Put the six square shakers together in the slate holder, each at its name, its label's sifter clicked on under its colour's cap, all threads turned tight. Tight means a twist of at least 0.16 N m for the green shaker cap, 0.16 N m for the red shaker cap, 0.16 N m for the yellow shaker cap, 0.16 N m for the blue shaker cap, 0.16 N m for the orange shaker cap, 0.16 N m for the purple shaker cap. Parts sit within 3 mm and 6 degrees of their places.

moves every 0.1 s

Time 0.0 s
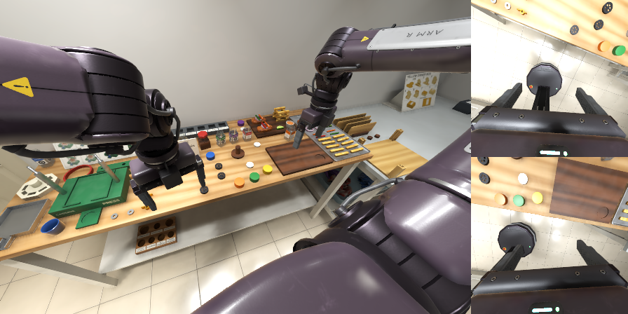C544 R566586362500600500584500554110e595501294 L467580302500600500584500554110e437481231 E468544

R500499498 L500499498
E509500
E533500
E566500
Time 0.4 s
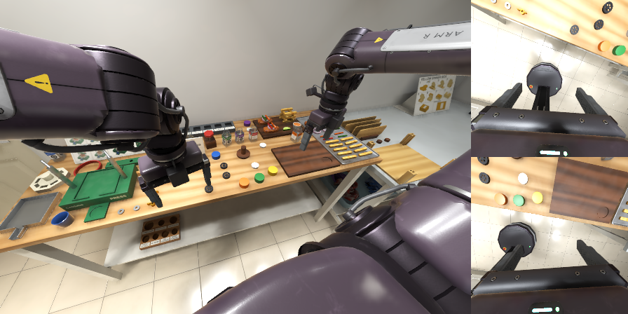C544 R576586357500600500588500547110e599501286 L472580304500600500588500547110e437481236 E472544

L499500499 E599500
E622500
E632500
E626500
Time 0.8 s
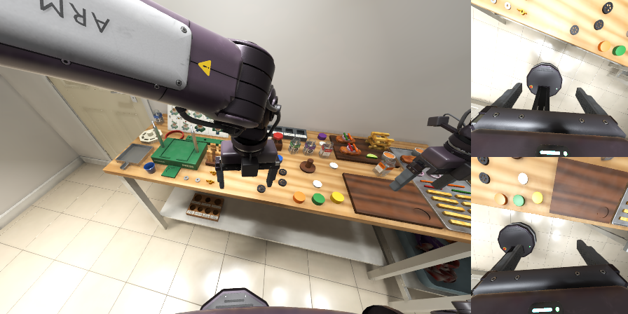C544 R629586303500600500600500498110e615501230 L513580309500600500600500498110e449481267 E502544

E606500
E573500
hold
hold
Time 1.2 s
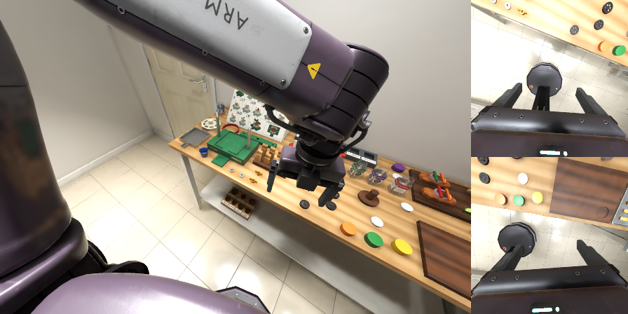C544 R646586260500600500594500467110e609501195 L537580302500600500594500467110e463481281 E520544

hold
hold
hold
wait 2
B502499498
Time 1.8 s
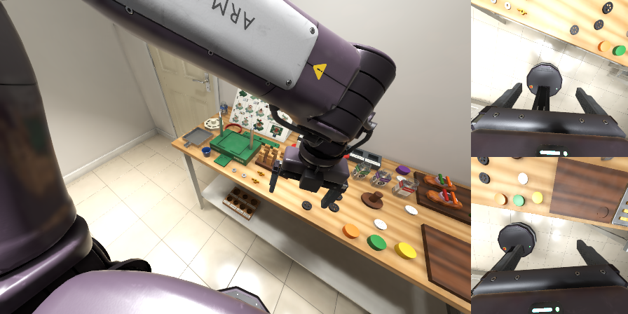C544 R646586259500600500594500466110e609501194 L538580301500600500594500466110e463481282 E520544

B507496490
B514491479
B522486469
B529482459
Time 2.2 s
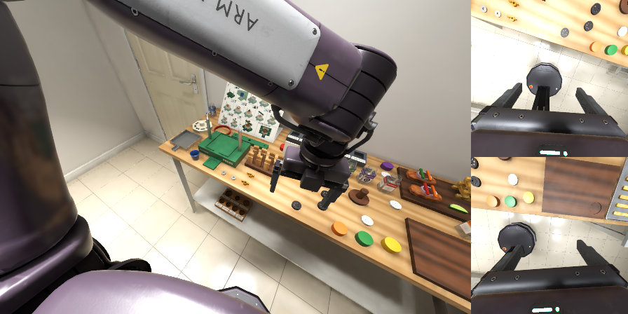C544 R647586259500600500594500466110e610501196 L539580302500600500594500466110e463481281 E520544

B535478451
B540474443
B544471437
B547469431
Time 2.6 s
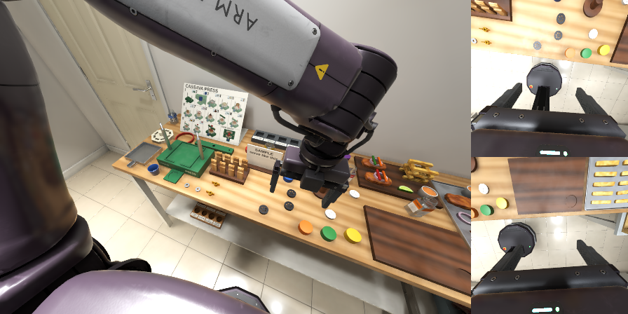C544 R647586259500600500594500466110e608501195 L538580301500600500594500466110e460481279 E520544

B548467428
B550466427
B550466427
B549467428
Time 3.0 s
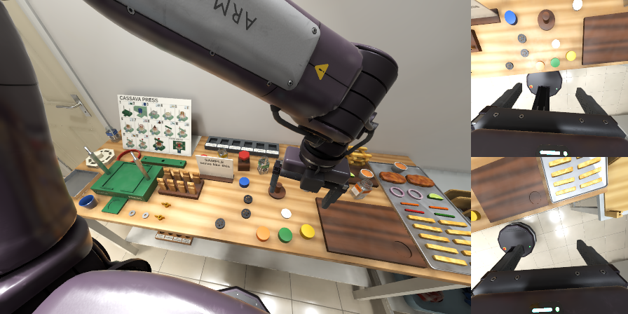C544 R646586259500600500594500466110e607501195 L538580301500600500594500466110e459481278 E520544

B547468431
B544470436
B540474442
B535478449
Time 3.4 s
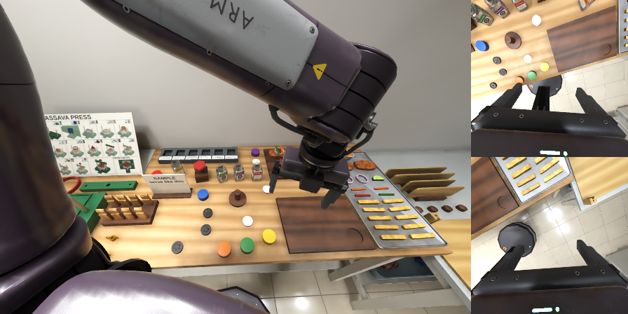C544 R646586259500600500594500466110e607501194 L537580301499600500594500466110e459481279 E520544

B529482458
B522485467
B515490478
B508495488
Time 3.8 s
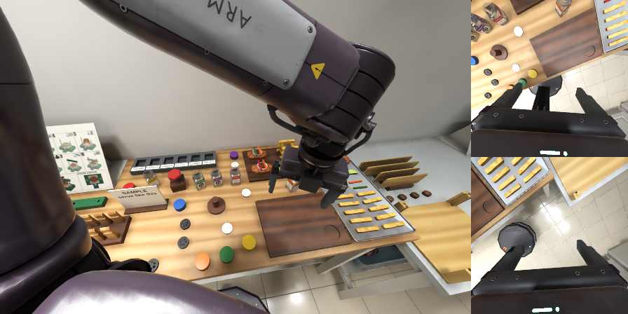C544 R645586259500600500594500466110e607501193 L537580301500600500594500466110e461481281 E520544

hold
hold
hold
hold
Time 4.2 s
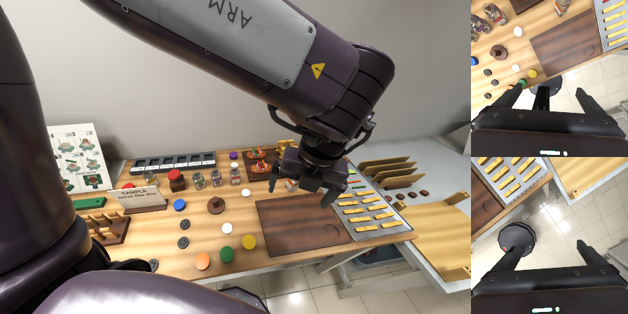C544 R646585259500600500594500466110e610501194 L538580301500600500594500466110e463481282 E520544

hold
L489498509500496500500
L474495518500491500500
L459498528500486499500e471502513
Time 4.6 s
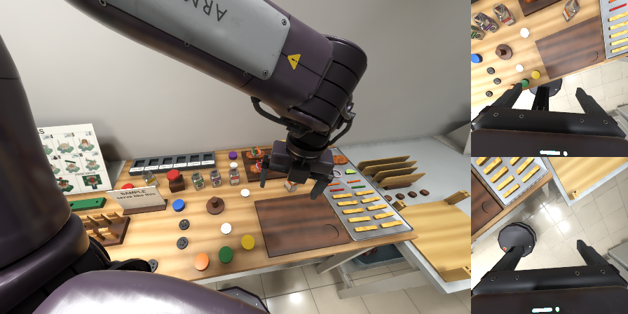C544 R646586259500600500594500466110e608501194 L530579307500600500597500475110e458480282 E520544

L450503535500482500500e464510526
L447506538500480500500e462516531
R499499500 L448508539500478500500e461520530
L448509539500476501500e462524528
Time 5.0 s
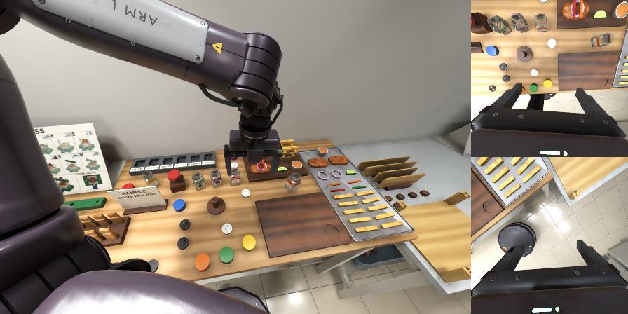C544 R646586259500600500594500466110e609501194 L509582324501600499600499506110e441487294 E520544

L448509538500476501500e463526524
L447509538501475501500e465524517
L446508538501474501500
L446508539500473501500
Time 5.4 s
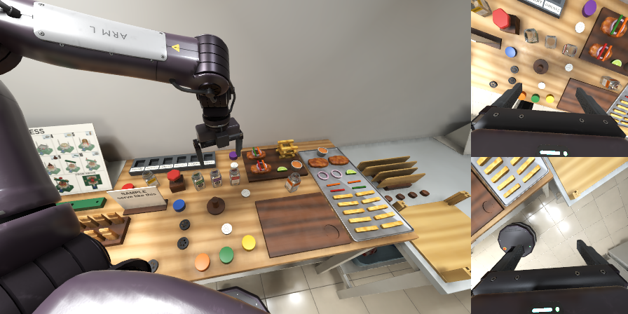C544 R646586259500600500594500466110e609501194 L486586340500600499590500543110e425497301 E520544

L448508539500473500500
L448509539501473500500
L447509540501473501500
L448508540501473501500
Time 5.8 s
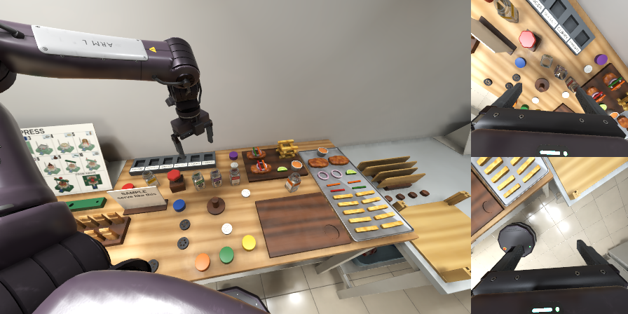C544 R646586259500600500594500466110e610501194 L464590358500600499565500576110e416503302 E520544

L448508540501474501500
L448509539501475500500
L448511538500475500500
L449516538500475500500
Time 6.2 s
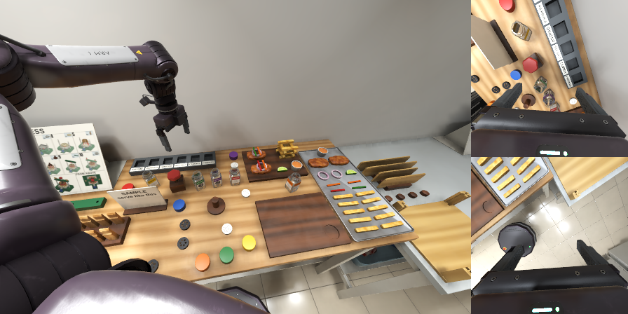C544 R646586259500600500594500466110e610501194 L441595375501600499532501595110e412512306 E520544

L453523536501476501500
L460535531501478501500
L468545525501479501500e508535521
L478553517501481500500e504540518
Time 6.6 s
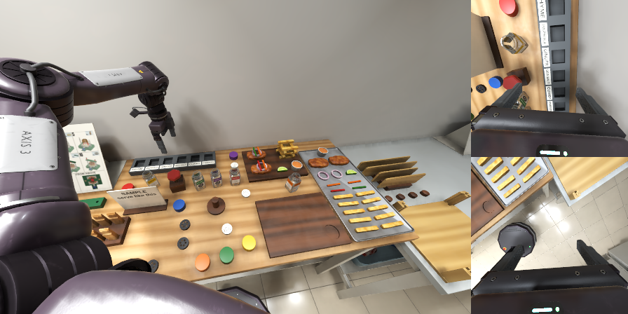C544 R646586259500600500594500466110e610501194 L425612387500600499499501600110e415523314 E520544

L486556511501485500500e503540514
L494550505501491500500e502536510
L499541501501495500500e502529507
L500529499
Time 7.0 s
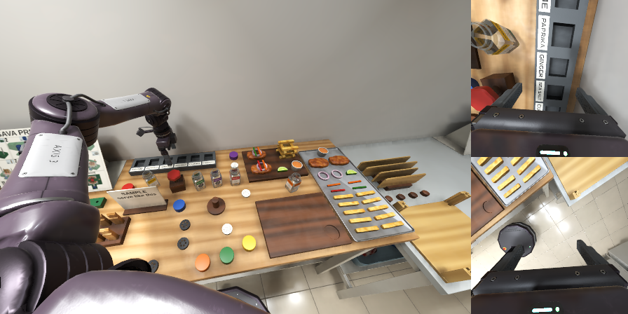C544 R646586258500600500594500466110e610501193 L422633389500600499486501599110e415539318 E520544

L501518499
L501508500
hold
hold
hold
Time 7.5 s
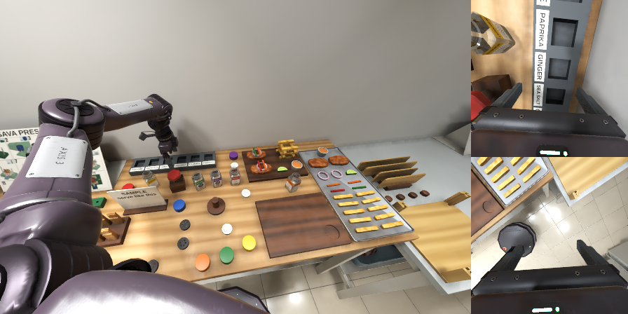C544 R646586259500600500594500466110e610501194 L422636389500600500486500599110e416541319 E520544

hold
L500499498
L499498497
L499498497
hold
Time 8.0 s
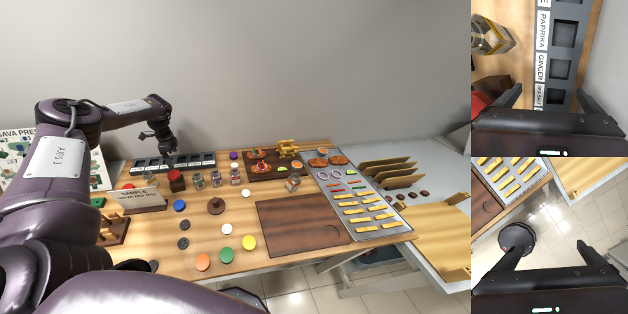C544 R646586259500600500594500466110e610501194 L422636389500600500486500599110e415541318 E520544

hold
L498507503
L497516506501501500500
L498522505e511520506
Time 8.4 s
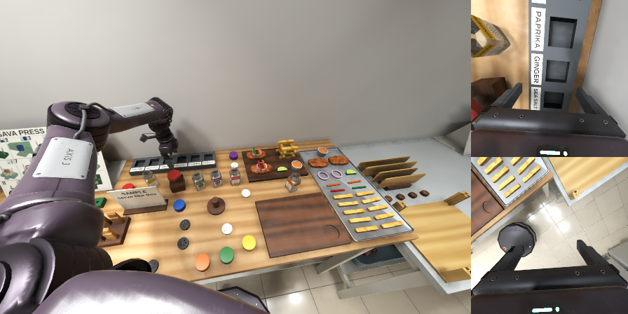C544 R646586259500600500594500466110e610501194 L421641391500600500487500599110e417543320 E520544

L499522501
L499518498
L500511498500500500500
L500505498
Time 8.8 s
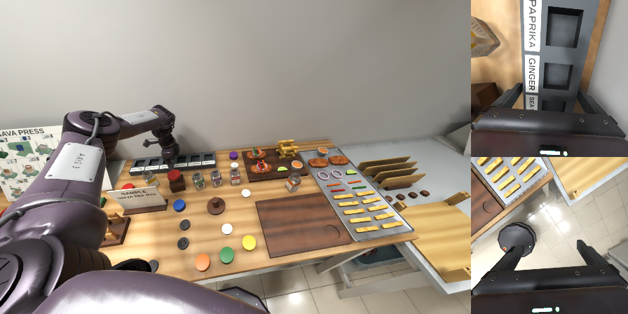C544 R646586258500600500594500466110e610501193 L421648391500600500487500599110e419549321 E520544

hold
L500499499
hold
L500499499500500500483
hold
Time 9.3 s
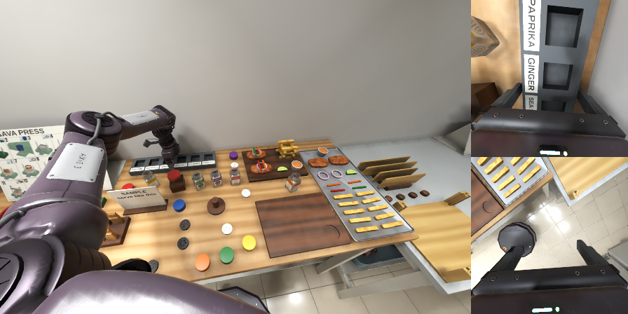C544 R646586259500600500594500466110e610501194 L421648391500600500487500599110e420549321 E520544

hold
L499499498
hold
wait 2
L500499496500500500492
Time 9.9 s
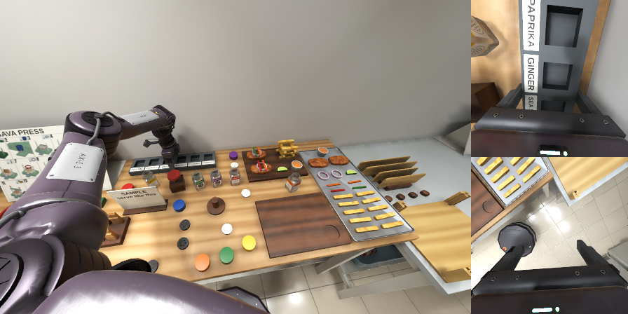C544 R646586258500600500594500466110e610501193 L421648391500600500487500599098e419549321 E520544

L500499495
L500499493
L501499491
hold
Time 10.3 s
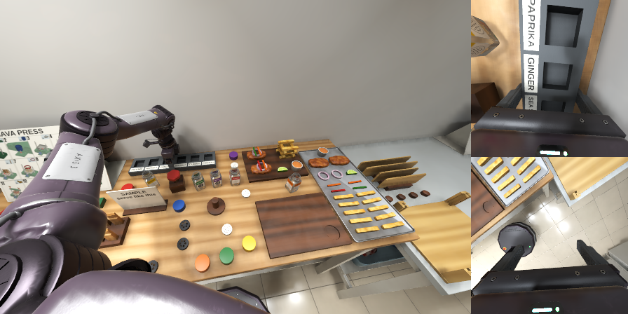C544 R646586258500600500594500466110e610501192 L421648390500600500487500599098e418549319 E520544

hold
hold
hold
L500499493500500500512
hold
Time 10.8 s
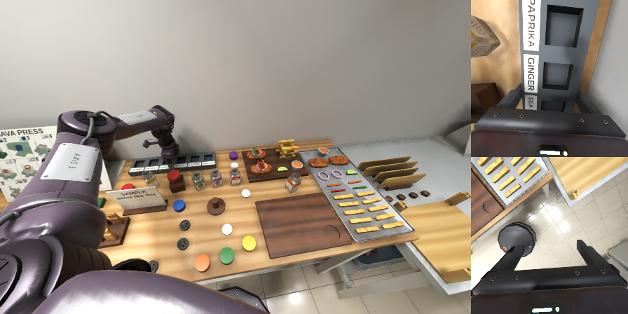C544 R646586258500600500594500466110e610501192 L421648390500600500487500599098e417548319 E520544

hold
hold
hold
hold
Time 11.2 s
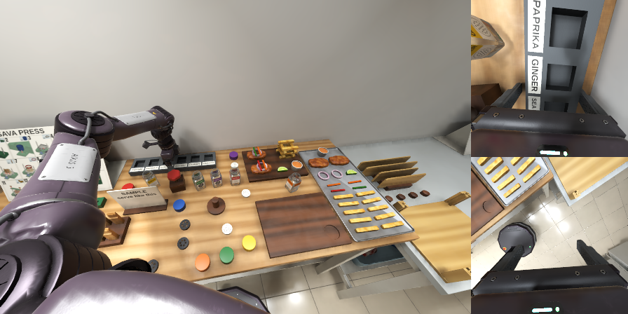C544 R646586258500600500594500466110e610501193 L421648389500600500487500599110e416548320 E520544

L501500500
L500499503
L499496505
L499488503
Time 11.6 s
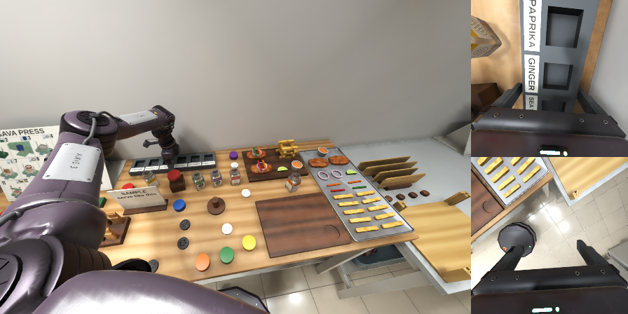C544 R646586259500600500594500466110e610501193 L421647391500600500487500599110e418549320 E520544

L499480500
L500475497
L500475494
L500484496
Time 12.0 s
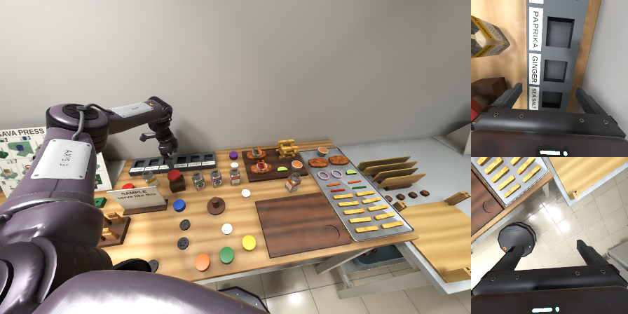C544 R646586258500600500594500466110e610501193 L421638390500600500487500599110e416544319 E520544

L500494498
hold
hold
hold
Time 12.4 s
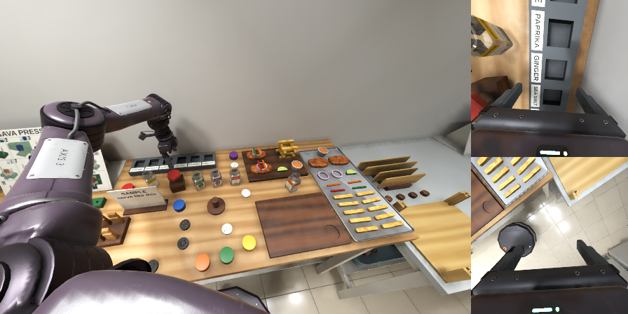C544 R646586259500600500594500466110e610501193 L421637390500600500487500599110e415543319 E520544

hold
L494506498
L490514499
L492520499
